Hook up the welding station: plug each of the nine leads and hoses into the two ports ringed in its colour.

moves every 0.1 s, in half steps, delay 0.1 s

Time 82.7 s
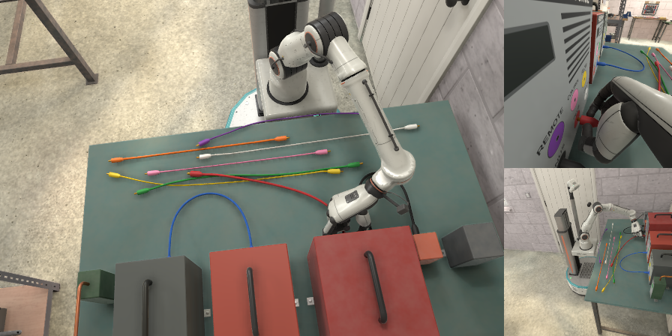C567 R549793313503584446400500495004t523549654i525584657m509564589r486561579l469559572e533705438

R503494488t505515493i503485492
R503494488t505516493
R505492485i503484492
R504492483
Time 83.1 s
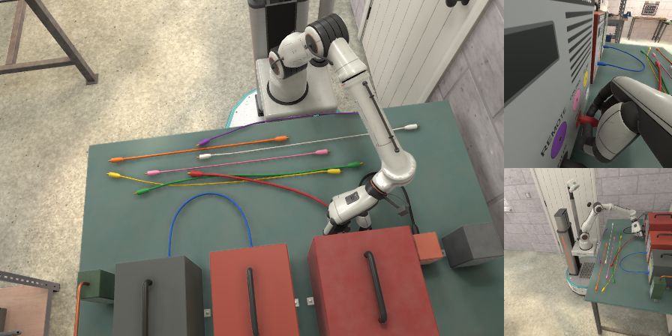C567 R549793312503584446400500495003t523549654i526584656m509564589r486561579l469559572e534705437

R504492481t503515494i503484492
hold
Rt503516493i502483491
hold
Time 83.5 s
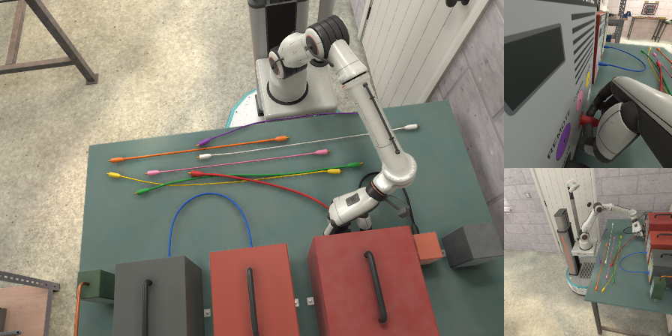C567 R549793311503584446400500496003t522550654i526584656m509564589r486561579l469559572e534706436

hold
R502494496
R502494500
R500496502
R498496504
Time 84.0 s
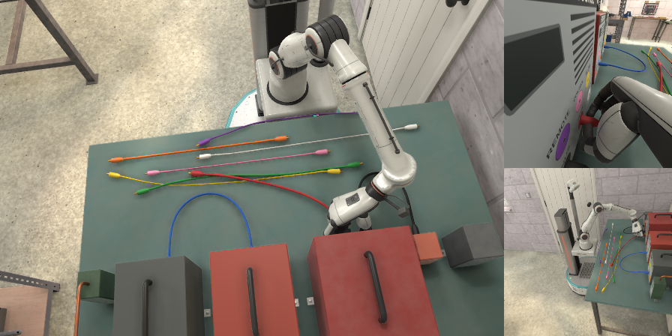C567 R549793311503584446400500495003t522550654i525584656m509564589r486561579l469559572e534706437

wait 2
R498494504t502512494i502487494
Rt501504498i501495498
Rt500499500i500501500
R500494504t500499500
